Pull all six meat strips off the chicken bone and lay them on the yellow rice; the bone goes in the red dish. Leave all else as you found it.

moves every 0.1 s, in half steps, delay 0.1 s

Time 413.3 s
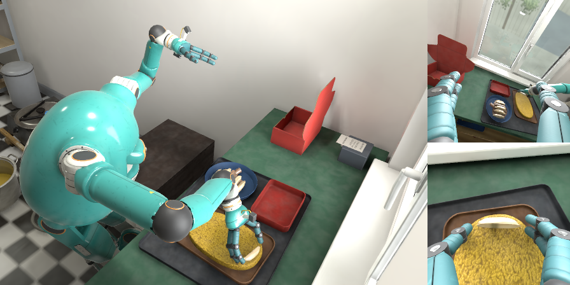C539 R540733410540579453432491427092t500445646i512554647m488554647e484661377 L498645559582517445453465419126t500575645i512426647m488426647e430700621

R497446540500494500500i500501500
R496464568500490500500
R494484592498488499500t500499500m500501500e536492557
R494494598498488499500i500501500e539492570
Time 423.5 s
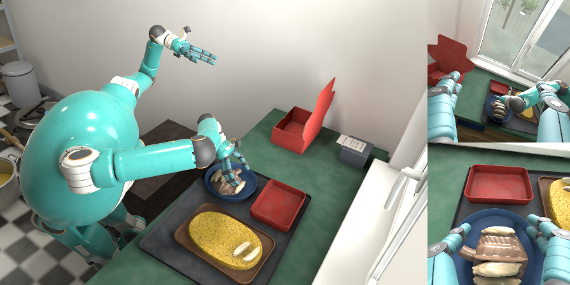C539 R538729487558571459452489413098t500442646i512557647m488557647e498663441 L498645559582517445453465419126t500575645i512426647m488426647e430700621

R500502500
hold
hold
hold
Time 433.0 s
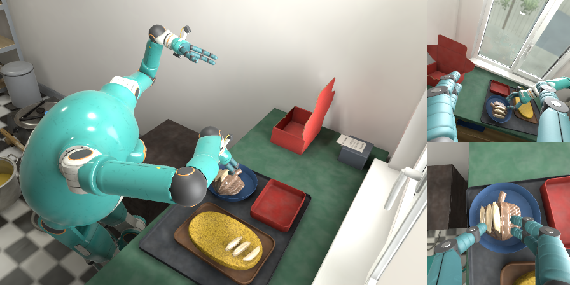C539 R522720488527588539582500443040t500470645i512528647m488528646e491651394 L498644559582517445453465419126t500575645i512426647m488426647e430700621

Re500500500
hold
hold
R502502501496500505500
R505504504491498509500
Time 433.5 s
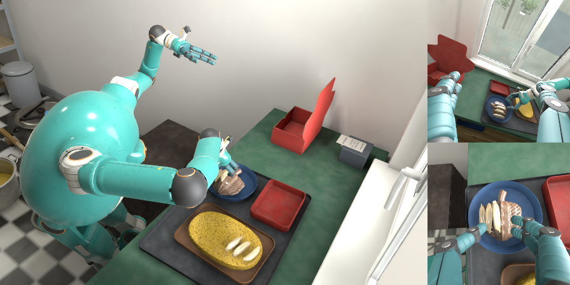C539 R521721488527588539582500443040t500471645i512529647m488528646e492652394 L498645559582517445453465419126t500575645i512426647m488426647e430700621

R506508511487496514500
R509510515483494519500
R510512517480494522500
R510512517478494525500
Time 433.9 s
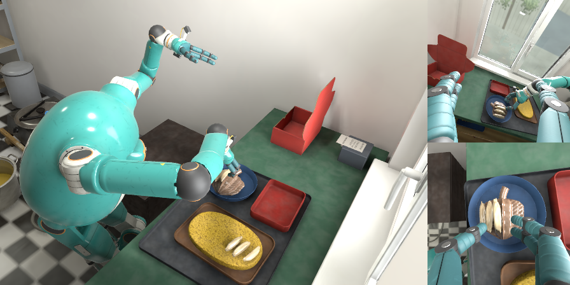C539 R523723490514595529583504445040t500471645i512529647m488528646e495652405 L498645559582517445453465419126t500575645i512426647m488426647e430700621

R510512517477494527500
R510514517478494525500i500499500
R508520517481494522500t500503500i500497500m500497500
R506524511486496518500t500502500i500498500m500498500
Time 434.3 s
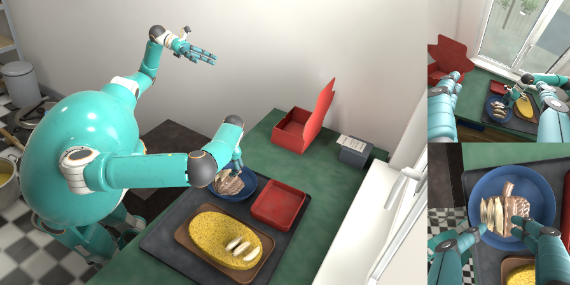C539 R524725493496599515584511447040t500471645i512529647m488528646e498655416 L498645559582517445453465419126t500575645i512426647m488426647e430700621

R504528506491498509500t500505499i500496499m500496499
R501528503t500499500i500499500m500500501
R500518500t500499500i500501500m500501500
Rt500498501i500501501
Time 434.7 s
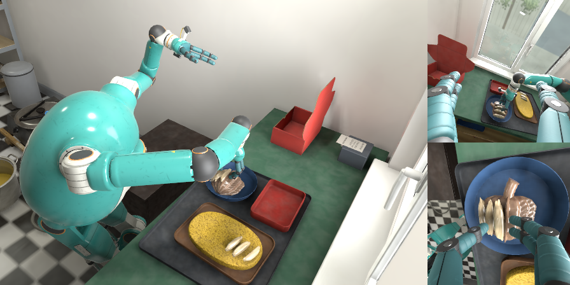C539 R525732494487599507584515448035t500473645i512525646m488526646e499660424 L498645559582517445453465419126t500575645i512426647m488426647e430700621

Ri500501500
hold
Rt500503500i500495500m500496500
Rt500511500i500489500m500489500
Rt500503500i500498500m500498500
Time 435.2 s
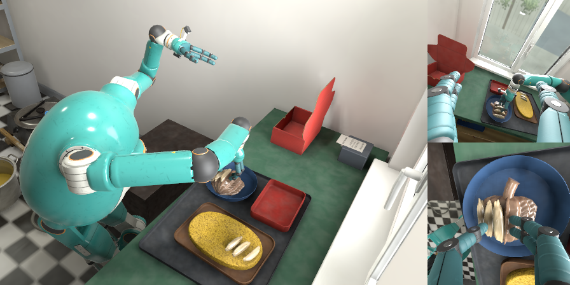C539 R525732494488599508584514448034t500473645i512525647m488525646e499660424 L498645559582517445453465419126t500575645i512426647m488426647e430700621

Rt500502500i500498500m500499500
R500500500500502500500t500505500i500501500m500496500
Rt500505500m500496500
Rt500505500m500496500
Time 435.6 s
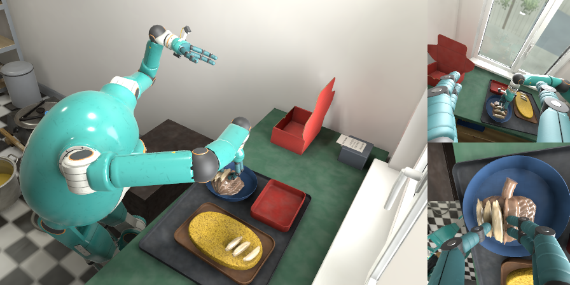C539 R525732494488599508584514447022t500481646i512522647m488519647e499660424 L498645559582517445453465419126t500575645i512426647m488426647e430700621

R500500500500506500500t500501500i500498500m500499500
R500500500500512500500t500504498i500496499m500497499
R500500500500518500500t500505498i500495499m500496499
R501500498500526500500t500506498i500495499m500495499
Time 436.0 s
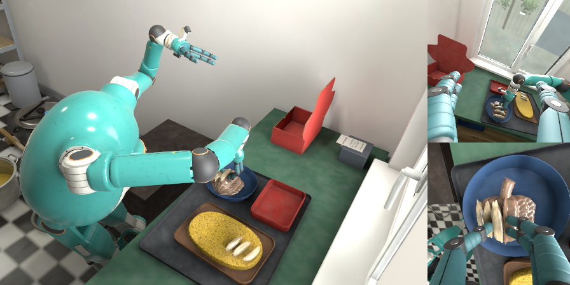C539 R525732494489599509579514441020t500482645i512519647m488520647e499660424 L498645559582517445453465419126t500575645i512426647m488426647e430700621

R503500499500530500500i500496499
R503500499500534500500m500494498
R503500499499536502500
R503500499499536502500
